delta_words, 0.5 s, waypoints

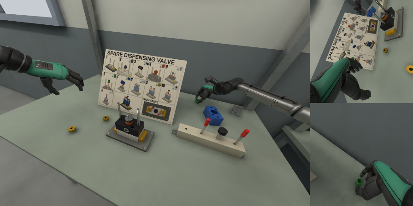R 297 350 546, -29 95 13, 10 -10 99, 18, tips 15 24 124, 15 71 125, 6 43 74, -10 40 66, -21 39 59. L -348 240 388, -11 92 37, -88 8 -46, 70, tips 15 -5 125, 21 -89 126, 4 -89 125, -12 -90 122, -28 -91 109. Base. Head -16 22. Camera 376, 4 59 81, 100 -7 0

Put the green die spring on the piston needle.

R down 1 tipaway 0 close 7t501505500i500495500m500500500r500500500l500500500 L right 0 open 1t500500500i500500500m500500500r500500500l500499500 B500500500
